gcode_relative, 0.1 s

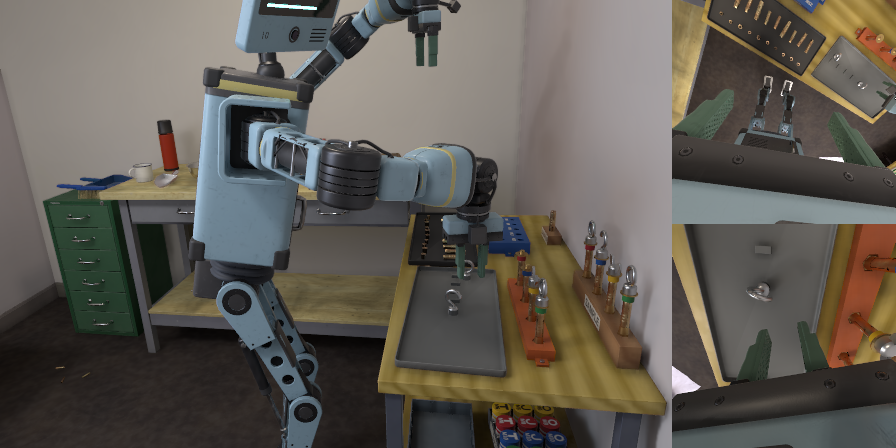R 428 -405 119, 0 0 -100, 100 -7 0, 32. L 453 26 536, 1 0 -100, 0 -100 0, 110. Base. Camera 71 -1334 558, 8 95 -31, 99 -10 -6

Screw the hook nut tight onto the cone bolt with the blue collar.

T1 G91 G1 X-3.2 Y5.0 Z-2.9 A0.2 B0.1 C7.6 S31.9
